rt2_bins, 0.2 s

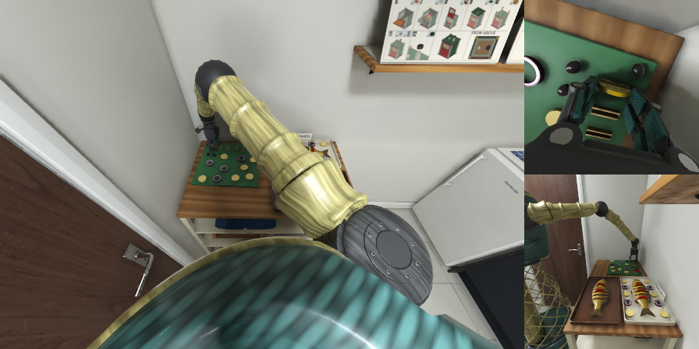R 954 -378 36, 1 0 -100, 72 -69 0, 56. Base. Head -40 51. Camera 109 -50 790, 49 -41 -77, -65 -76 0

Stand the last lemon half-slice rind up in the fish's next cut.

0 128 128 131 128 128 128 129 128 128 128 128 128
